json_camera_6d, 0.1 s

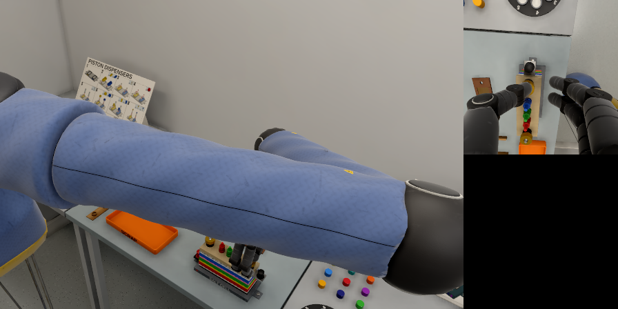R 48 281 1012, -7 82 57, -55 44 -71, 27, tips 0 -26 178, 15 23 178, -15 24 178. Base. Camera 948, 7 -82 -56
{"arm": {"position": [0.048, 0.281, 1.012], "rotation": [0.834, 0.361, -0.417, -0.546, 0.443, -0.711], "gripper": 0.027, "thumb": [0.000, -0.026, 0.178], "index": [0.015, 0.023, 0.178], "middle": [-0.015, 0.024, 0.178]}, "base": [0.000, 0.000, 0.000]}

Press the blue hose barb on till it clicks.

{"arm": {"position": [0.021, 0.263, 1.022], "rotation": [0.835, 0.360, -0.415, -0.544, 0.439, -0.715], "gripper": 0.026, "thumb": [0.000, -0.026, 0.177], "index": [0.015, 0.023, 0.178], "middle": [-0.015, 0.024, 0.178]}, "base": [0.000, 0.000, 0.000]}
